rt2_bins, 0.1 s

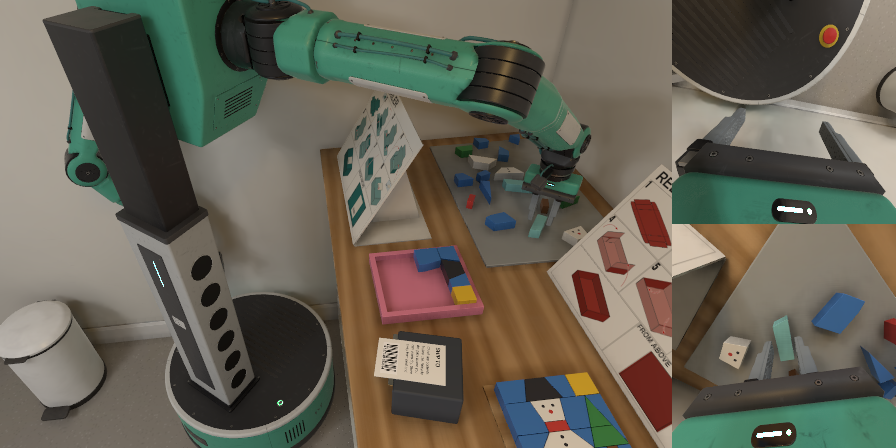R 377 -732 910, -1 0 -100, 0 100 0, 32. L 85 241 467, -1 0 -100, -64 76 0, 110. Base. Camera -564 -813 1593, 63 45 -63, 55 -83 -5

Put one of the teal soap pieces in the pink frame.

0 128 128 124 128 128 128 182 128 128 128 128 128 128 0 128 128 128
